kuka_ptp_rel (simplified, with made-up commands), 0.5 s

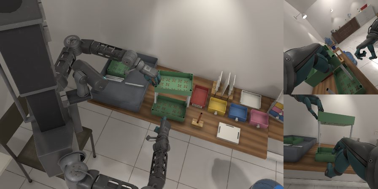R joints 85 45 -107 100 37 1 75, 576 -8 85, 6 66 -75, 75 46 47, 20, tips 17 22 107, 17 72 107, 6 43 74, -10 40 66. L joints 106 61 -98 106 97 -33 0, 605 159 256, 30 -26 -92, -64 65 -40, 0, tips 15 -42 123, 20 -54 125, 3 -51 124, -13 -49 121. Torso joints 209. Base. Camera 61 -747 1500, 28 55 -79, 92 -38 6

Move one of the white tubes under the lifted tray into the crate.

R: PTP_REL {A1 -4.41, A2 0.57, A3 5.78, A4 0.53, A5 8.37, A6 2.81, A7 7.50}
R: GRIP(14.2)
R: SET_thumb({thumb_x 0.3, thumb_y 3.9, thumb_z 0.0})
R: SET_index({index_x -0.4, index_y -1.7, index_z -0.3})
R: SET_middle({middle_x 0.1, middle_y 1.1, middle_z 0.5})
R: SET_ring({ring_x 0.0, ring_y 0.0, ring_z 1.1})
